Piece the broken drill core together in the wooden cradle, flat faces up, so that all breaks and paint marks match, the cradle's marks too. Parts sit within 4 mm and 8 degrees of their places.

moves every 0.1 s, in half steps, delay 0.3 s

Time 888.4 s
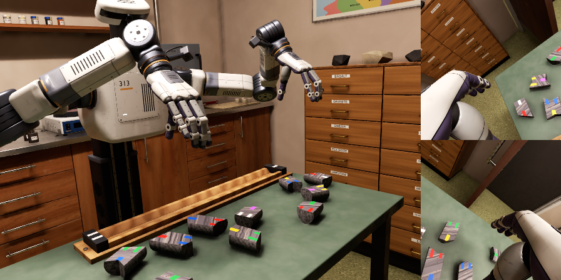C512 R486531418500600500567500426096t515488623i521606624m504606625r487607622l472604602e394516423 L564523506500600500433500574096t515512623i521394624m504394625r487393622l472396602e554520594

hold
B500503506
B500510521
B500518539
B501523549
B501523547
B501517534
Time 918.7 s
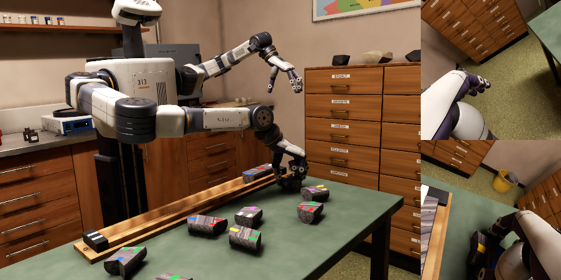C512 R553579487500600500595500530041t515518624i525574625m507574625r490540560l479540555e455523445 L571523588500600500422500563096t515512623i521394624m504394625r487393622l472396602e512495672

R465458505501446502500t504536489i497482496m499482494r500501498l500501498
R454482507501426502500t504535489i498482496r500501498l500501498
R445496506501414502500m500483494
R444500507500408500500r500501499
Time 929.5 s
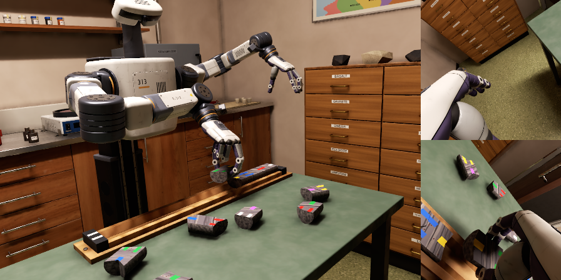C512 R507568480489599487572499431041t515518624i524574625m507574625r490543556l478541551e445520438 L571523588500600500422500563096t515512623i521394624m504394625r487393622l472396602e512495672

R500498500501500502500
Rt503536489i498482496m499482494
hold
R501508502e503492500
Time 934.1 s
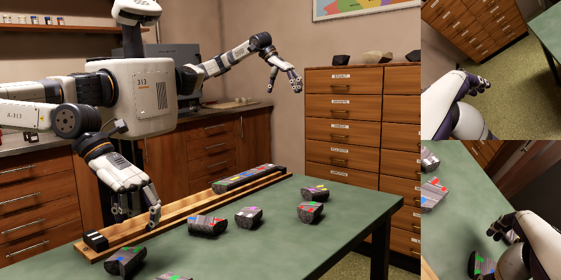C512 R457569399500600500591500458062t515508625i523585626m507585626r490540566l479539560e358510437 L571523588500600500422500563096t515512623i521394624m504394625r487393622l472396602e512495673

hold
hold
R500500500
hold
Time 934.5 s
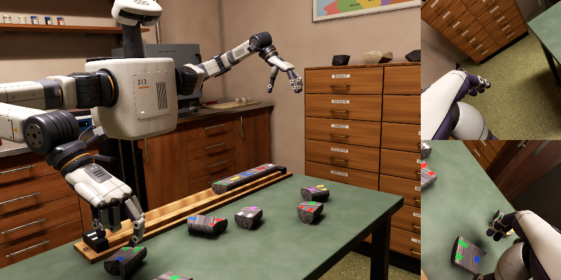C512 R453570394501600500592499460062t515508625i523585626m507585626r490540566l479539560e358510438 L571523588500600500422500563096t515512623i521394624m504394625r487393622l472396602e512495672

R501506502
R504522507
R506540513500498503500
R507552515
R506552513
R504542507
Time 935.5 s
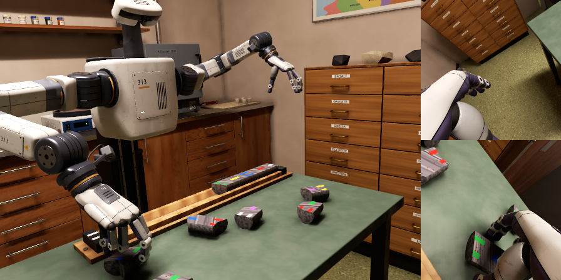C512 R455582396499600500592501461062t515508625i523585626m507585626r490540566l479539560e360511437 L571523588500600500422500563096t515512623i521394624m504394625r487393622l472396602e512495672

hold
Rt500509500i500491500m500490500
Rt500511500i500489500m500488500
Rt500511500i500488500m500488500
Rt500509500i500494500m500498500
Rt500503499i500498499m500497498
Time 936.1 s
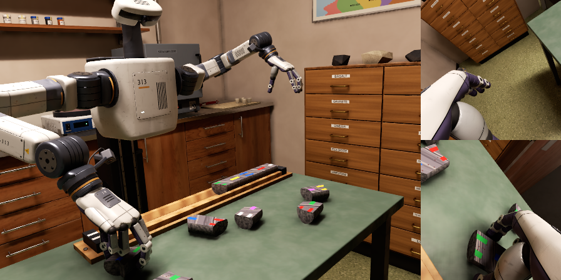C512 R455582396499600500592501461053t515512625i524581626m507580626r490540566l479539560e360511437 L571523588500600500422500563096t515512623i521394624m504394625r487393622l472396602e512495672

Rt502521495i499490498m499489496r500501498l500501498
Rt504537488i498481495m499480493r500500497l500500497
Rt505544484i498478494m499478492l501500497
R500494500t504542484r500500497l501500497
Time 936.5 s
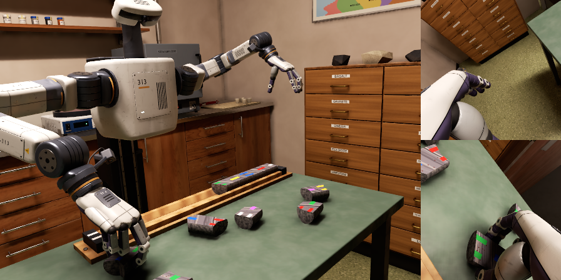C512 R455582396499600500592501461044t515516625i524575625m507575625r490540566l479539559e360511437 L571523588500600500422500563096t515512623i521394624m504394625r487393622l472396602e512495672

R500482500t504544483i498476493m499477491r500500497
R501460502499500498500l500500498
R504430505r500500497l500500498
R508414516499502498500t504542484i497477494m499477492l500500498
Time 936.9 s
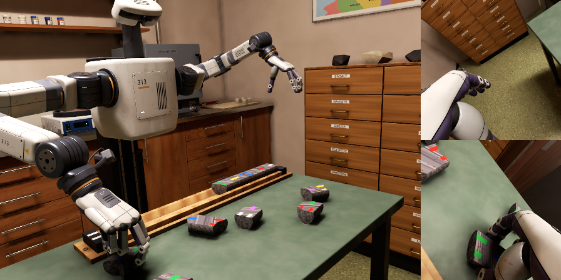C512 R455582396499600500592501461041t515518624i524574625m507574625r491540562l479539556e360511437 L571523588500600500422500563096t515512623i521394624m504394625r487393622l472396602e512495672

R520424538500506500500t504540486i497479495m499479493r500501497l500501498
R534450567500512500500t504538487i498480495m499480493l500501498
R552478595501516502500t503536488i498481495m499481494r499501498e518492488 Le500502500
R562492614500518500500t503534489m499482494r499501499l500501499
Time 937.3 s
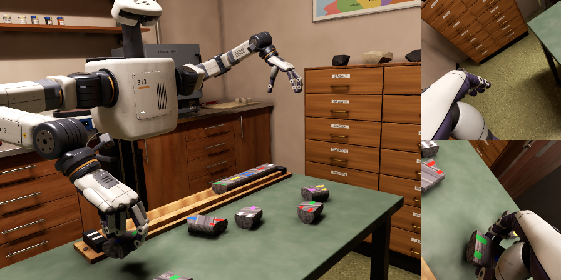C512 R456570398500600500592500460041t515518624i524574625m506574625r491540559l479539553e357510438 L571523588500600500422500563096t515512623i521394624m504394625r487393622l472396602e512495672

R567498620500518500500t503533490i498482496
R567500623500520500500m500483495r500502499l500501499
R566500622502520499500i499482496
R567500623502520499500t502533490e606498460
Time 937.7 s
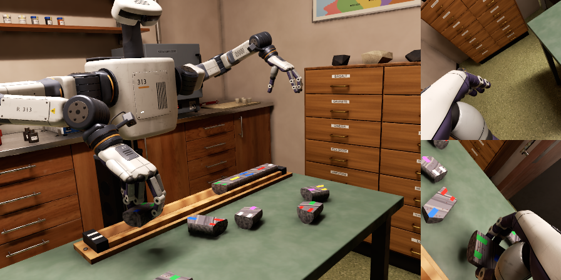C512 R465565416500600499587500451041t515518624i523574625m506574625r490541557l479541551e363509435 L571523588500600500422500563096t515512623i521394624m504394625r487393622l472396602e512495673

R567500623503520500500
R566502622501520502500
R567508623501520502500
R565512617500520500500e670516496
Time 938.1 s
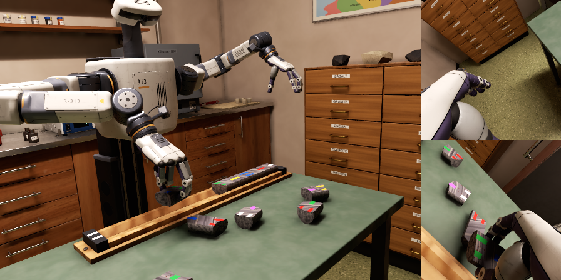C512 R478566440500600500580500440041t515518624i524574625m507574626r490543556l478542551e382509428 L571523588500600500422500563096t515512623i521394624m504394625r487393622l472396602e512495672

R557512608500518500500e660512509
R545510587500514500500
R528508557500508500500t502532491i498483496
R516504529
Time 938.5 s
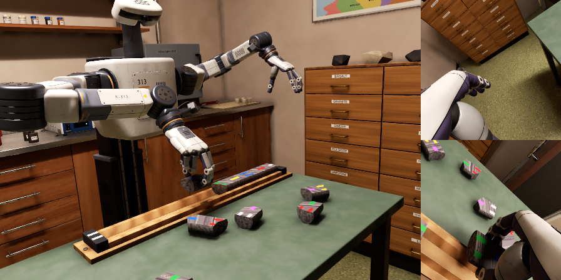C512 R491567463500600500571500430041t515518624i524574625m507574626r490543556l478542551e413512426 L571523588500600500422500563096t515512623i521394624m504394625r487393622l472396602e512495672

R505502509502502499500
hold
Rt503534490i499482496m499482494
Rt503535489
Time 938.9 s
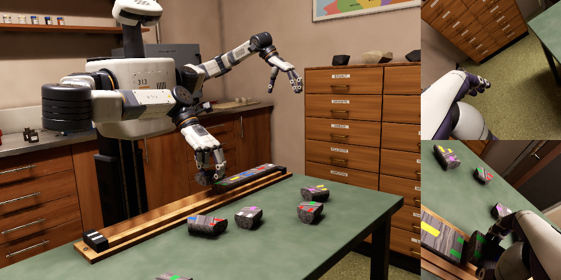C512 R496569473500600500568500426041t515518624i523574625m507574626r490543556l478542551e425514428 L571523588500600500422500563096t515512623i521394624m504394625r487393622l472396602e512495672

hold
R500508500
R502522499
R502536499498500501500
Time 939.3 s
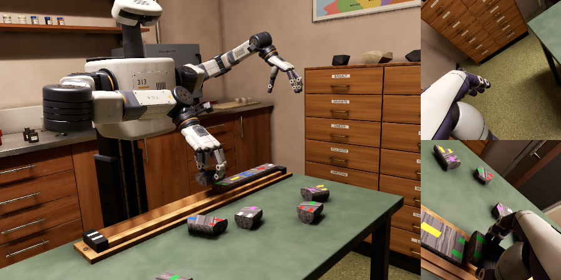C512 R496569473500600500567500426041t515518624i524574625m506574626r490543556l478542551e424514428 L571523588500600500422500563096t515512623i521394624m504394625r487393622l472396602e512495672

R501542502
R503538503
R504530505
R504518505
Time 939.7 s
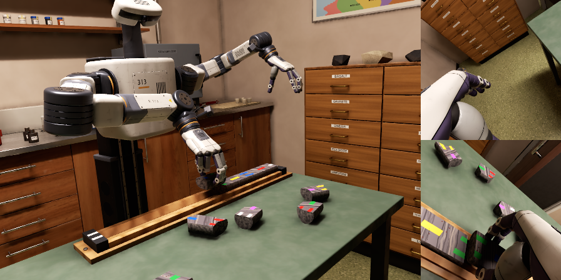C512 R496573473500600500567500426041t515518624i524574625m506574626r490543556l478542551e425517429 L571523588500600500422500563096t515512623i521394624m504394625r487393622l472396602e512495672

R505510506
hold
hold
hold
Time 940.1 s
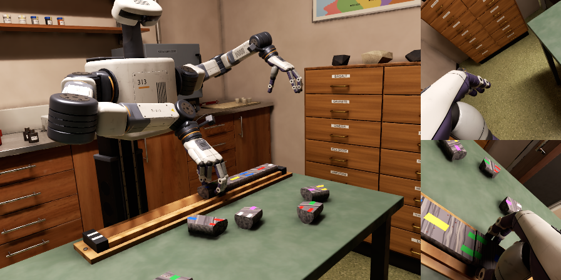C512 R497579473500600499567500426041t515518624i524574625m506574626r490543556l478542551e426520429 L571523588500600500422500563096t515512623i521394624m504394625r487393622l472396602e512495672

R503500503t503529492i498485496m500485495
Rt501513498i499494499m500493498e502494499
Rt500499500i500501500m500501500
Rt500497500i501503500m500503500
Rt500496500i501505500m500505500
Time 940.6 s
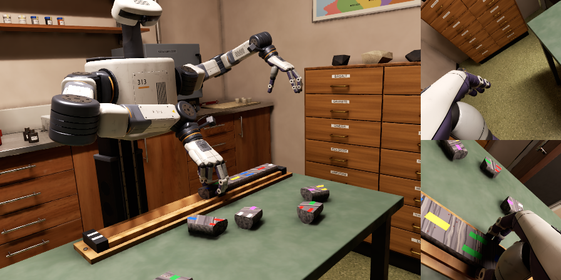C512 R497579474500600499567500426042t514517624i524574625m507574626r490543556l478542551e427520429 L571523588500600500422500563096t515512623i521394624m504394625r487393622l472396602e512495672

Rt501489500i500512500m500512500r500500503l500499503
Rt501492500m500510500r500499504
R499500498t501496500i499505500m500505500r500498507l501498506
Rl500499504
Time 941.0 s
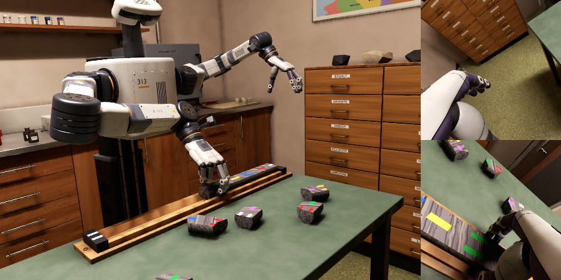C512 R497579474500600500568500426054t514512625i524581626m507581626r490543557l478541551e427519429 L571523588500600500422500563096t515512623i521394624m504394625r487393622l472396602e512495673

R499492498t500501500i500498500r500500503l500500502
R500480500t500501500r500500502l500500502
R501456502r500500502
R504434505
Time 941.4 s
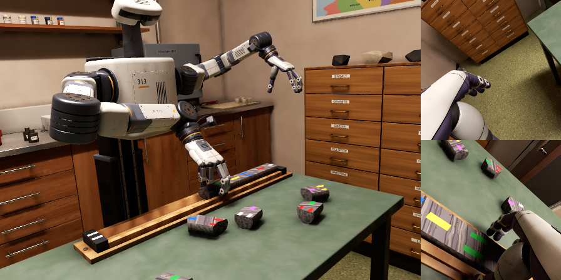C512 R497579474500600499567500426063t515508625i524586626m507586626r490541563l478540557e427519429 L571523588500600500422500563096t515512623i521394624m504394625r487393622l472396602e512495673

R518432516r500500502l500500501e528462506
R534452532l501500501e550470514
R553480549e577486528
R568496564
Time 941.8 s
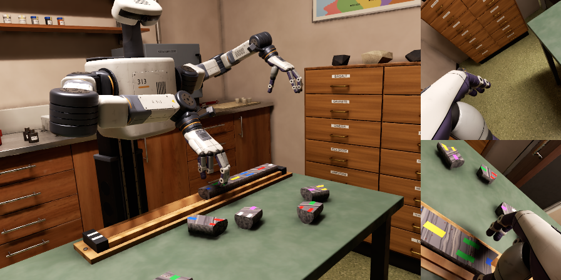C512 R498568475500600500567500426062t515508625i524585626m507586626r490541565l478539558e428514429 L571523588500600500422500563096t515512623i521394624m504394625r487393622l472396602e512495672

R570506567502500499500l500500501
R563506562
R543504543
R526502525
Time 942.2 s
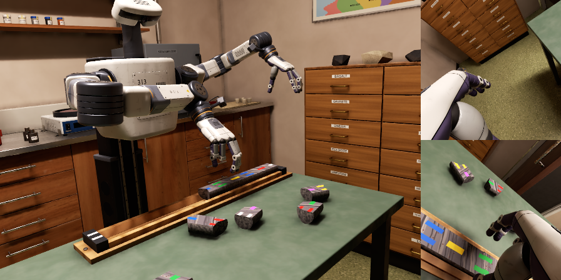C512 R510566486500600500567500426062t515508625i524585626m507586626r490541566l479539559e444513436 L571523588500600500422500563096t515512623i521394624m504394625r487393622l472396602e512495672

R510500510
hold
R500500500
hold
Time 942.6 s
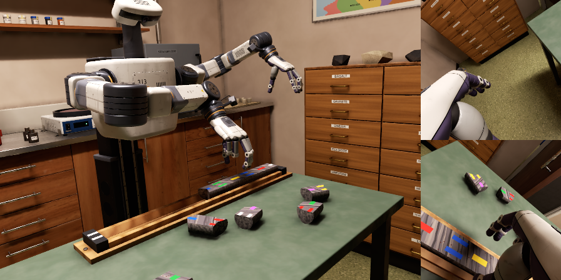C512 R516567492500600500567500426062t515508625i524585626m507586626r490541566l479539560e452515441 L571523588500600500422500563096t515512623i521394624m504394625r487393622l472396602e512495672

hold
R504518502
R508536506e509512508
R510552510
R510554510
R508546506
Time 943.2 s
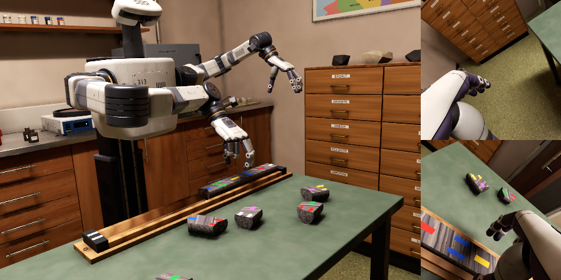C512 R517570492500600500567500426062t515508625i524585626m507586626r490541566l479539560e453516442 L571523588500600500422500563096t515512623i521394624m504394625r487393622l472396602e512495672

R504532502
R500518500
hold
hold
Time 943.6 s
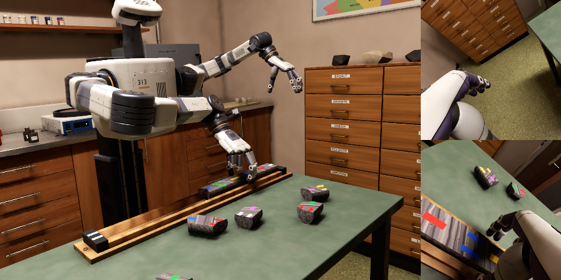C512 R518579494500600500567500426062t515508625i524585626m507586626r490541566l479539560e454521444 L571523588500600500422500563096t515512623i521394624m504394625r487393622l472396602e512495672

hold
Rt500511500i500489500m500488500
hold
Rt500511500i500488500m500487500
Rt500504500i500499500m500498500
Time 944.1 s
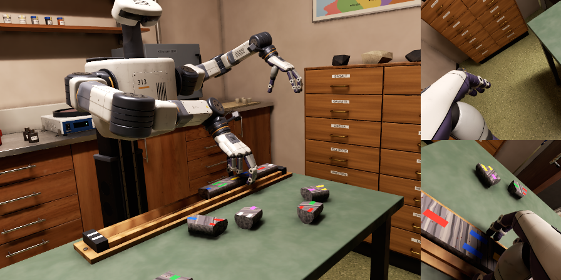C512 R518580494500600500567500426058t515510625i524583626m507583626r490541566l479539560e454521444 L571523588500600500422500563096t515512623i521394624m504394625r487393622l472396602e512495672

Rt501515497i499492498m499492497r500500498l500500499
Rt503532491i498484496m499484494r500500497l500500497
Rt504543484i498477494m499478491l501500497
Ri498478494r500500497
Rt504544483i497475493m499476491r500500497l501501498
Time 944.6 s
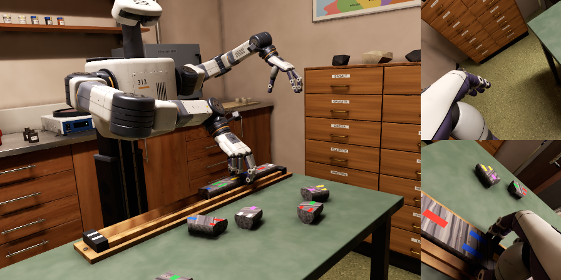C512 R518579493500600500567500426043t515518625i524575625m506575626r490541565l479539559e454521444 L571523588500600500422500563096t515512623i521394624m504394625r487393622l472396602e512495672

R501498502i497475493l500500498
R503498500r500500497l500500498
R504498502t504542484i498476494m500477492l500500498
Rt504540486i498478495m500479493r500500497l500501498
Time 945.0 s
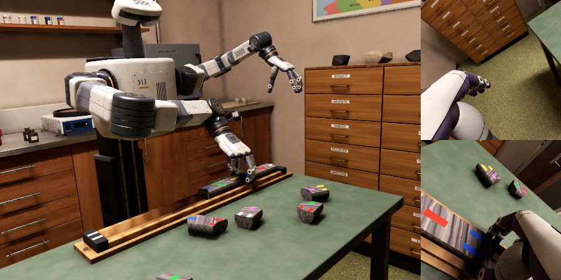C512 R518580494500600500567500426041t515519624i523575625m506575625r490541562l479540556e454521444 L571523588500600500422500563096t515512623i521394624m504394625r487393622l472396602e512495672

Rt504537487i498480495m500481493l500501498
R501500502t503533489i499482495m500482494r499501498l500501498
Rt503530491i499484496m500484495r499501498l500501498
Rt503529492m500485495
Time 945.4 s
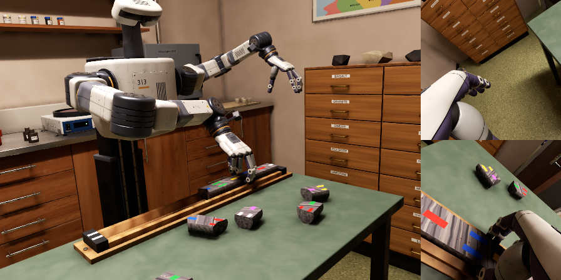C512 R519579494500600500567500426041t515518625i523574626m506574625r491541559l479540553e454521444 L571523588500600500422500563096t515512623i521394624m504394625r487393622l472396602e512495672

R500500503t503530492r500501499
Rt503532491m499484495r500502499
Rt502525494i499488497m499487496r500501499
Rt501509499i500496499m500496499r500499500
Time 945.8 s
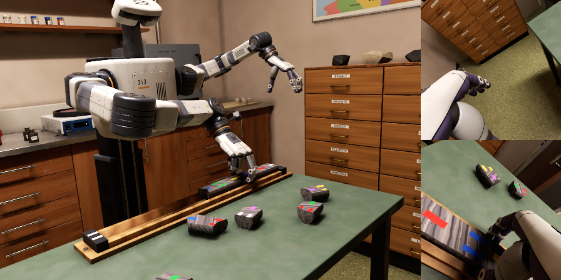C512 R519580494500600500567500426041t515518624i524574625m507574625r490542556l478542551e454521444 L571523588500600500422500563096t515512623i521394624m504394625r487393622l472396602e512495672

Rt500499500i500501500m501501500
Rt500497500i500503500m501503500
Rt500495500i500505500m500505500
Rt501488500i500512500m500512500r500499502l500499504
Rt501492500i500510500m499509500r500499506l500499503
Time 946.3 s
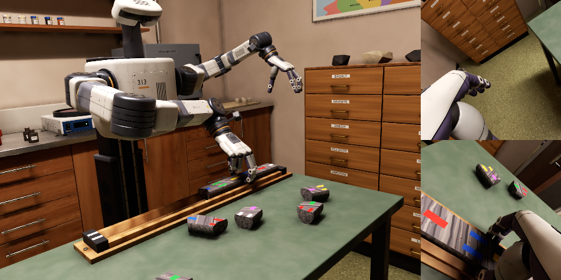C512 R519579494500600500567500426046t514515624i524576625m507576626r490541556l478542551e455521444 L571523588500600500422500563096t515512623i521394624m504394625r487393622l472396602e512495672

Rt500496500i500504500m500504500r500499505l501498506
R500498500t500501500l501499504
R500490500t500502500r500500502l500500503
R500476500r500500502l500500502
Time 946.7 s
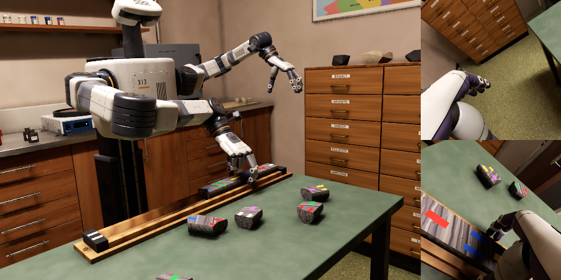C512 R519579494500600500567500426065t515506625i524587625m506586626r490540561l478540555e455521444 L571523588500600500422500563096t515512623i521394624m504394625r487393622l472396602e512495672

R497450497r500500502e500470497
R492430491r500500502e493454488
R477436478r500500502l500500501
R457462463r500500502
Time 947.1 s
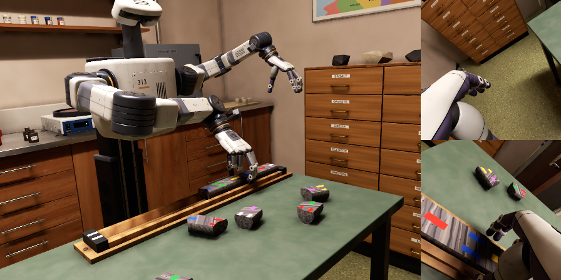C512 R519575494500600500568500426062t515508625i524585625m507585626r490540564l478539558e455519444 L571523588500600500422500563096t515512623i521394624m504394625r487393622l472396602e512495672

R443484449500498503500
R440500446
R453504458
R471504477
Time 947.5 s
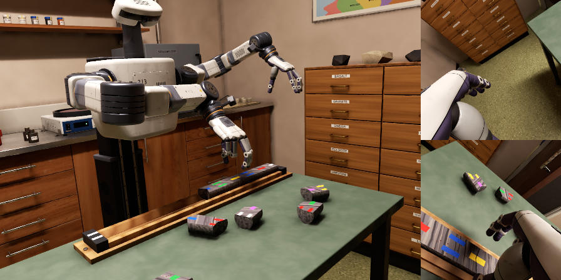C512 R512566488500600500568500426062t515508625i524585625m507585626r490540566l478539559e447514438 L571523588500600500422500563096t515512623i521394624m504394625r487393622l472396602e512495672

hold
R499502498
hold
hold
